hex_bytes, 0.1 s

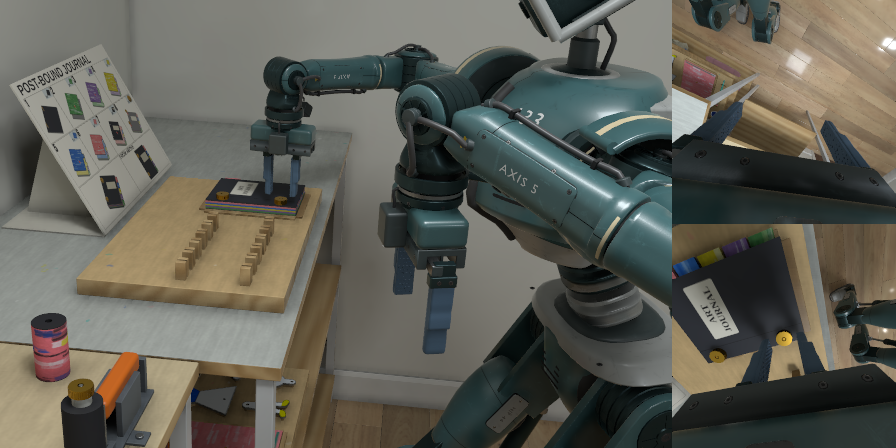R -75 505 1431, -1 100 0, 98 1 -17, 36. L 104 385 739, 0 100 2, 17 2 -98, 110. Base. Camera 586, 2 37 93, 100 -5 0

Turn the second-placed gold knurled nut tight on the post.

84B82D735800800800A5E800800800800800800000800800800
